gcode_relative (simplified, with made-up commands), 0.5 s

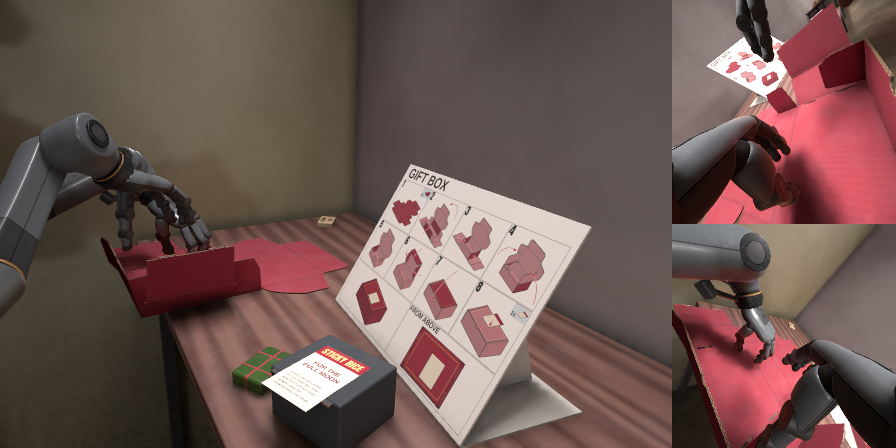R 549 47 151, 14 8 -99, 85 51 16, 96, tips 17 -13 122, 29 105 124, 6 107 125, -18 107 121. L 627 185 39, 11 -6 -99, -59 80 -11, 41, tips 17 -18 123, 26 -76 125, 6 -76 125, -15 -76 121. Base. Camera 402 -857 429, 49 82 -29, 86 -51 2

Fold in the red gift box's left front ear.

T1 G91 G1 X16.6 Y25.1 Z-10.9 A-1.2 B2.1 C1.8 S96.0
T2 G91 G1 X30.2 Y53.9 Z6.0 A-4.9 B-1.6 C18.6 S41.3
